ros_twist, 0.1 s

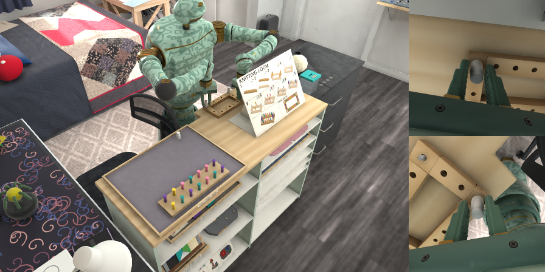R 332 -73 44, 0 1 -100, -55 -83 -1, 24. L 418 109 42, 0 0 -100, -10 -99 0, 24. Base. Camera 1347 -1003 1050, -55 50 -67, 68 73 -2

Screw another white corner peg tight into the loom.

right_twist: {linear: {x: 0.005, y: -0.002, z: 0.002}, angular: {x: 0.07, y: -0.05, z: 2.00}}
right_gripper: {position: 0.024}
left_twist: {linear: {x: 0.000, y: 0.008, z: 0.001}, angular: {x: 0.00, y: 0.00, z: 2.08}}
left_gripper: {position: 0.024}
cmd_vel: {linear: {x: 0.000, y: 0.000}, angular: {z: 0.00}}
